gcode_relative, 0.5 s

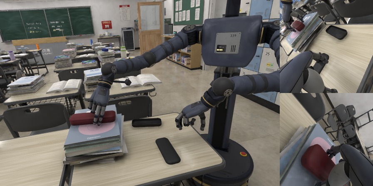R 756 -423 892, 21 -30 -93, 82 57 0, 76, tips 15 2 125, 24 92 126, 6 92 125, -10 40 67, -21 39 59. L 581 -56 840, -2 1 -100, -26 97 1, 73, tips 15 -3 124, 24 -91 125, 6 -91 125, -10 -40 66, -21 -39 60. Camera 1214 104 1267, -78 -51 -38, -52 85 -7

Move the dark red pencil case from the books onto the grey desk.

T1 G91 G1 X0.1 Y0.1 Z-0.3 A0.0 B0.0 C0.0 S41.6
T1 M100 (thumb) 0.0 10.0 0.0
T1 M100 (index) 0.0 -18.5 0.1
T1 M100 (middle) 0.0 -14.2 0.1
T2 G91 G1 X0.0 Y0.0 Z0.0 A0.0 B0.0 C0.0 S72.7
